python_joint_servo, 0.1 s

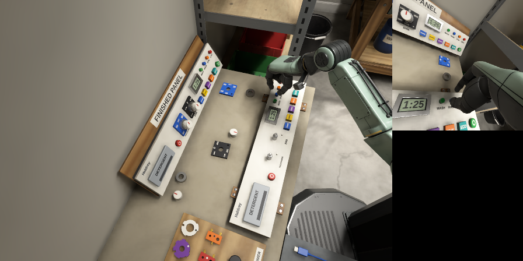R joints 64 3 105 8 -71 -13, 351 -440 918, 1 -1 -100, 63 -78 2, 7, tips 19 37 149, 21 75 150, 8 51 83, -13 48 76. Torso joints 763. Camera 562 160 1646, 10 -51 -85, -99 -2 -10
arm.servo_j([1.109, 0.056, 1.837, 0.143, -1.247, -0.220])
arm.gripper.move(0.007)
arm.move_thumb(0.019, 0.037, 0.149)
arm.move_index(0.021, 0.075, 0.150)
arm.move_middle(0.008, 0.051, 0.083)
arm.move_ring(-0.013, 0.048, 0.076)
torso.move(0.763)

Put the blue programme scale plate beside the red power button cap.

arm.servo_j([1.076, 0.104, 1.807, 0.121, -1.270, -0.184])
arm.gripper.move(0.008)
arm.move_thumb(0.020, 0.037, 0.149)
arm.move_middle(0.008, 0.052, 0.088)
arm.move_ring(-0.013, 0.049, 0.079)
